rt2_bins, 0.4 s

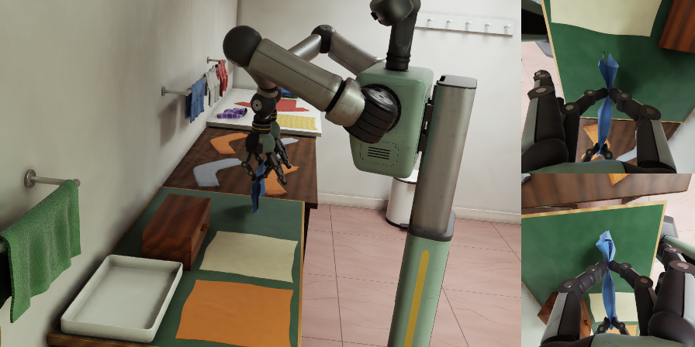R 463 -133 165, 1 1 -100, -96 -27 -1, 0, tips 0 -9 146, 23 77 145, 0 8 148, -23 88 141. L 424 26 164, 0 0 -100, 96 28 0, 0, tips 0 10 144, 23 -87 141, 0 -7 145, -23 -78 145. Base. Camera -126 1535 733, 32 -89 -33, -93 -36 8

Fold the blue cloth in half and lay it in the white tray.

0 128 128 133 128 128 128 255 128 128 128 128 128 128 128 128 128 128 128 128 128 128 132 128 128 128 255 128 128 128 128 128 128 128 128 128 128 128 128 128 128 128
